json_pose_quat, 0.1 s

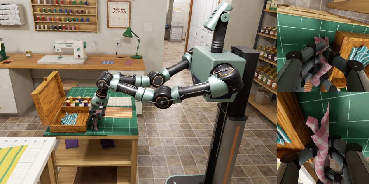R 718 -26 925, 24 28 -93, -97 14 -21, 0, tips 0 -9 146, 12 5 147, -12 4 148. L 714 52 950, 23 -9 -97, 97 11 22, 0, tips 0 7 146, 12 -4 148, -12 -4 146. Base. Camera 570 1143 1582, -8 -92 -40, -100 7 3
{"right": {"position": [0.718, -0.026, 0.925], "rotation": [0.187, -0.656, 0.731, 0.022], "gripper": 0.000, "thumb": [0.000, -0.009, 0.146], "index": [0.012, 0.005, 0.147], "middle": [-0.012, 0.004, 0.148]}, "left": {"position": [0.714, 0.052, 0.950], "rotation": [0.118, 0.666, 0.736, 0.045], "gripper": 0.000, "thumb": [0.000, 0.007, 0.146], "index": [0.012, -0.004, 0.148], "middle": [-0.012, -0.004, 0.146]}, "base": [0.000, 0.000, 0.000]}

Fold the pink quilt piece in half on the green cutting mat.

{"right": {"position": [0.714, -0.026, 0.914], "rotation": [0.176, -0.654, 0.734, 0.037], "thumb": [0.000, 0.007, 0.139], "index": [0.012, -0.006, 0.142], "middle": [-0.012, -0.009, 0.141]}, "left": {"position": [0.707, 0.051, 0.938], "rotation": [0.108, 0.666, 0.737, 0.036], "thumb": [0.000, -0.008, 0.139], "index": [0.012, 0.010, 0.141], "middle": [-0.012, 0.006, 0.142]}}
